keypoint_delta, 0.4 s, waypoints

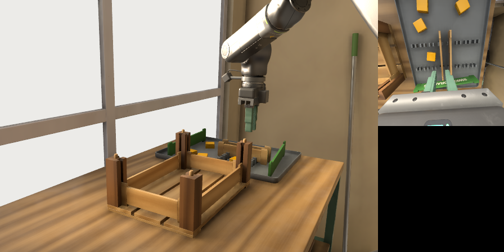R 191 215 970, 0 100 0, 50 0 87, 21. Base. Camera 331, 0 22 98, 100 -2 0

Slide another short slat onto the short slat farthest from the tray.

R481576514498499502499499502 B500500500
